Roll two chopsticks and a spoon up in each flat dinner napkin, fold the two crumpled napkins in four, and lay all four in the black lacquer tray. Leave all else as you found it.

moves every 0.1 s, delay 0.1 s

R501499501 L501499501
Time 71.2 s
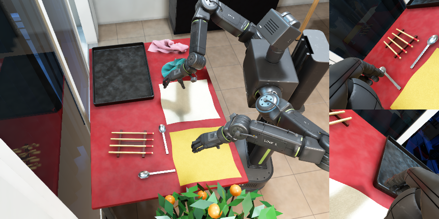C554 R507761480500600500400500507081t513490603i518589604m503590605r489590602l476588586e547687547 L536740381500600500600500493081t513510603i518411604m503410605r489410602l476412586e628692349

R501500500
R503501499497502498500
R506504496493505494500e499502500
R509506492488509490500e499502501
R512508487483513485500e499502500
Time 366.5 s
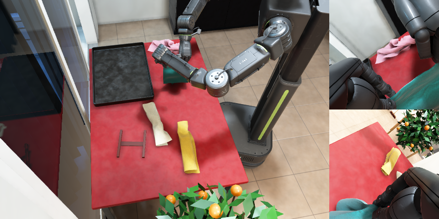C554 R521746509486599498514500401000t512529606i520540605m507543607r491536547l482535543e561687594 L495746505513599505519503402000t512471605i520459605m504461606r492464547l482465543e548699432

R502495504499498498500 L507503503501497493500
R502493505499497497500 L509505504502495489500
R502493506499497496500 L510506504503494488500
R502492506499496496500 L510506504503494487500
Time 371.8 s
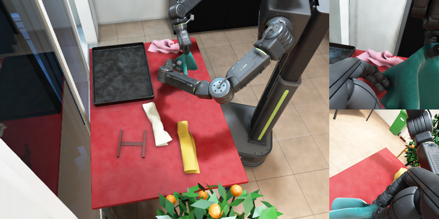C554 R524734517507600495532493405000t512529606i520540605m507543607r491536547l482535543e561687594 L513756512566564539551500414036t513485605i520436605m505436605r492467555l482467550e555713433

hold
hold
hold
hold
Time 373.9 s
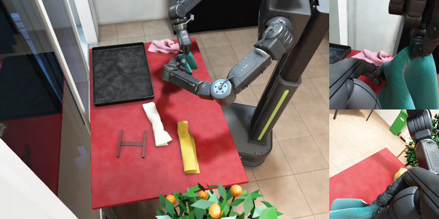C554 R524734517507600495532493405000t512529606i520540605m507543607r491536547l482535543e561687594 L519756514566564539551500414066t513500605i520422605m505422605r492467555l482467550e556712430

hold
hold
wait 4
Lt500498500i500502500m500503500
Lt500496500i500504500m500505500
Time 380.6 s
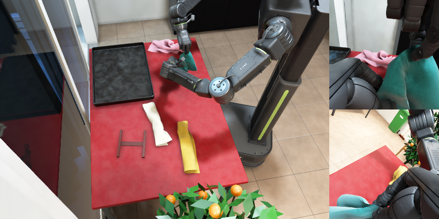C554 R523735519503600495529495405000t512529606i520540605m507543607r491536547l482535543e562686596 L515756516562571533547500412001t513472606i521459605m504459606r492464547l482465543e553711433

R498505509500504505500 L482496506494506511500
R498505509500504504500 L483496507494506512500
R498505509500504504500 L484496508494506512500
R498505509500504504500 L485496508495506513500
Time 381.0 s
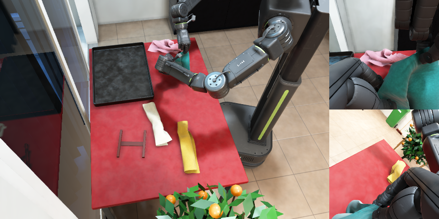C554 R522737522498600496525496403000t512529606i520540605m507543607r491536547l482535543e564686600 L509755517554581524540500408001t513472606i521459605m504459606r492464547l482465543e549708438

R498505509500504504500 L485494508495507513500
R498505509500504504500 L486494508496507513500
R499505509500504504500 L486493508496506513500
R499506509501504504500 L487493509497506513500
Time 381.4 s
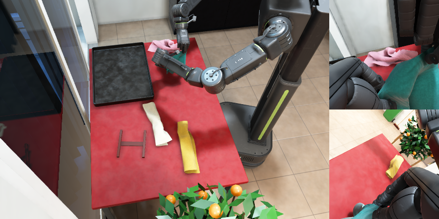C554 R520739525493600496521497402000t512529606i520541605m507543607r491536547l482535543e565687604 L503754520543589515533501405001t513472606i521458605m504459606r492464547l482465543e546706442

R499506508501504504500 L487492509497506513500
R498505507501503503500 L488491509498506513500
R498505507500503503500 L488490509498506513500
R499504506500503503500 L490490508499506513500
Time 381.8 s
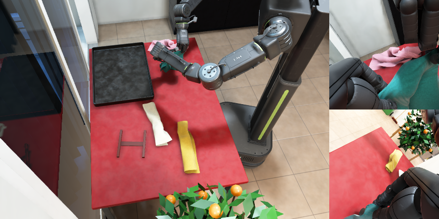C554 R519742527489599497517499401000t511529606i520540605m507543607r491536547l482535543e566687606 L498751523530595510525503403001t513473606i521458605m504459606r492464547l482465543e544704446

R500504505501503502500 L490490508499505512500
R501503504501502501500 L493492506500504510500
R501502503501502501500 L494493505500503508500
R501501502
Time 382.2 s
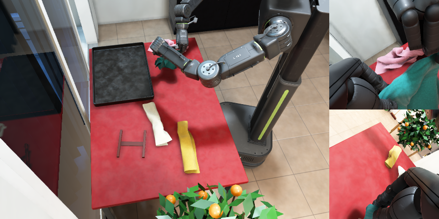C554 R518743529487599498514500401000t511529606i520540605m507543607r491536547l482535543e567687607 L494749525518598508520505402001t514473606i521458605m504460606r492464547l482465543e542703447

hold
hold
hold
hold
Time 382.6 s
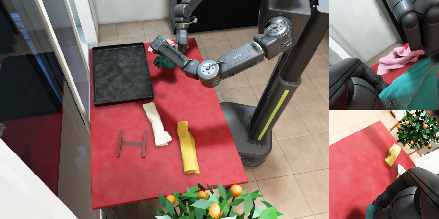C554 R518743529486599498513500401000t511529606i520540605m507543607r491536547l482535543e567687607 L494748525516598508519505402001t514473606i521458605m504460605r492464547l482465543e542702447

hold
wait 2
R502496500 L502501500501500498500
R501493500 L503503501501500495500
R501490500 L504505501501501494500
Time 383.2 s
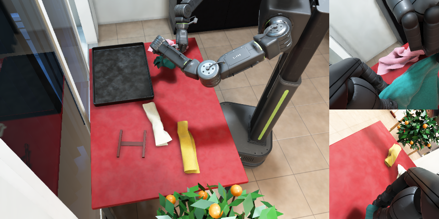C554 R518743529486599499513500401000t511529606i520540605m507543607r491536547l482535543e567687607 L494749526517598509519505402001t514473606i521458605m504460606r492464547l482465543e542703448

R501489500 L504506501501501493500
R501490500 L505506500501500494500
R501491500e498493499 L504505500501500495500
R501494500 Le498499504
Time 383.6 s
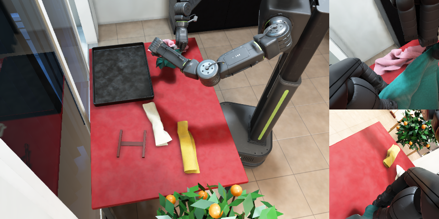C554 R518740529486599499513500401000t511529606i520540605m507543607r491536547l482535543e567685607 L495750526524597510519505402001t514473606i521459605m504460606r492464547l482465543e542704449

hold
hold
hold
hold
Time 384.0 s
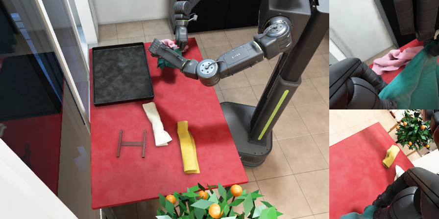C554 R518739529486599499513500401000t511529606i520540605m507543607r491536547l482535543e566684607 L496751526526596510518505402001t514473606i521459605m504460606r492464547l482465543e542703450

hold
Lt500485495i498505498m500504497r500500501
Lt499495497i500494501m501494499r500500503l500500502
Lt499505498i500486500m501484500r500502507l501503504
L502500500t498510499i500483500m501481500r500501505l501502506
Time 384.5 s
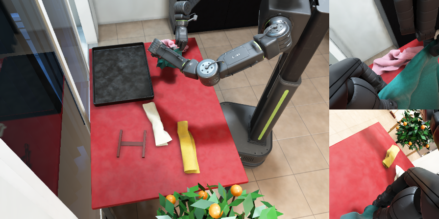C554 R518739529486599499513500401000t511529606i520540605m507543607r491536547l482535543e566684607 L495751526526596510519505402006t514472604i521454607m505453605r492465550l482466545e542703450

Lt499512500i499484498m500485500
Lt499506500i499491499m500493500r500500502l500500503
Lt500502500
hold
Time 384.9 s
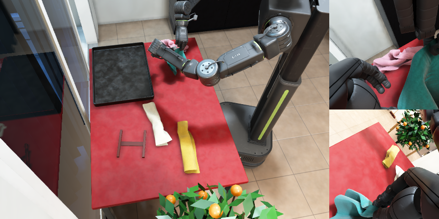C554 R518739529486599499513500401000t511529606i520540605m507543607r491536547l482535543e566684607 L496751526526596510519505402030t512482604i520439605m505439605r492466554l482467550e542704450

Lr500500501
hold
hold
hold
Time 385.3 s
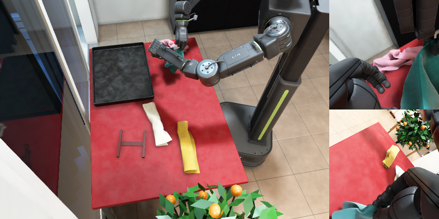C554 R518739529486599499513500401000t511529606i520540605m507543607r491536547l482535543e566684607 L496751526526596510519505402030t513482604i520439605m505439605r492466555l482467550e542704449

hold
hold
hold
hold
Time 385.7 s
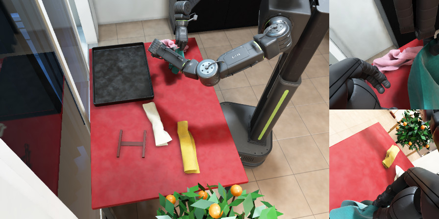C554 R518739529486599499513500401000t511529606i520540605m507543607r491536547l482535543e566684607 L496751526526596510519505402030t513482604i520439605m505439605r492466555l482467550e542704449

hold
hold
hold
hold
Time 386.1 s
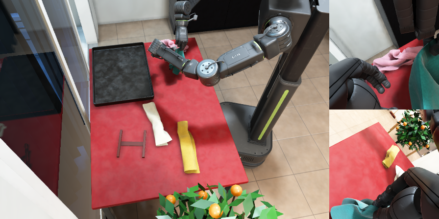C554 R518739529486599499513500401000t511529606i520540605m507543607r491536547l482535543e566684607 L496751526526596510519505402030t513482604i520439605m505439605r492466555l482467550e542704449

hold
R501495501 L498495499
R501490501499502500500 L495491498
R499489503498507498500 L491485496
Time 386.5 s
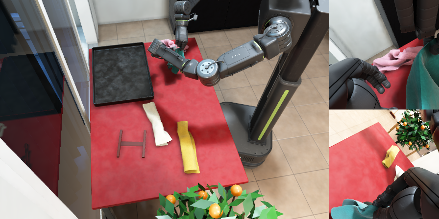C554 R518737529486599498513500401000t511529606i520540605m507543607r491536547l482535543e567683608 L495750525526596510519505402030t513482604i520439605m505439605r492466555l482467550e542703450

R498491505497511497500 L490482494
R496495507497514496500 L490480490500499499500
R496496508497515496500 L491481486500497499500
R496497508496516496500 L494485481501493498500
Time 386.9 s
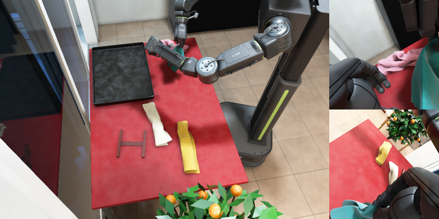C554 R516735531490599497498496400000t511529606i520540605m507543607r491536547l482535543e568683610 L491744523526596510520505402030t513482604i520439605m505439605r492466555l482467550e541700450

R496497507496516496500 L497489478502490497500
R496498506496516497500 L500492476502487496500
R496498505497516497500 L501493476502486496500
R496497504497516498500 L502495477502485496500
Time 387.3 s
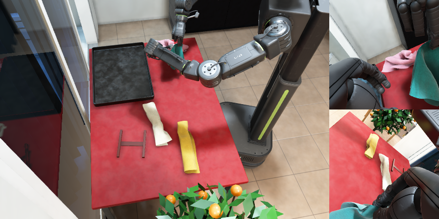C554 R515735533494600494479493403000t511529606i520540605m508543607r491536547l482535543e570682613 L490741515528595516533506406030t513482604i520439605m505439605r492466555l482467550e543699442

R496497504497516498500e503492506 L503496478503485496500
R496497503497516498500e502491504 L503497479504485496500e513498475
R496497503497516498500e502491504 L504497479504485496500
R496497503497516498500e501493502 L504498479504485496500
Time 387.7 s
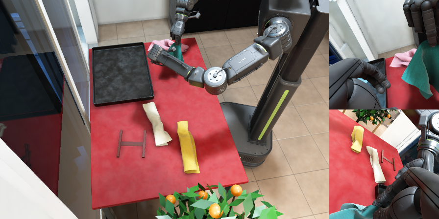C554 R513734534495599491460490409000t510529606i520540605m508543607r491536547l482535543e570679615 L490740508529592525550508414030t513482604i520439605m505439605r492466555l482467550e548699432

R496498503497516498500e501494502 L505499480504485496500
R496498503497516498500e501492502 L504499481504485497500
R496498503497516499500 L505500481504485497500
R496498503497516499500 L506500482505485497500
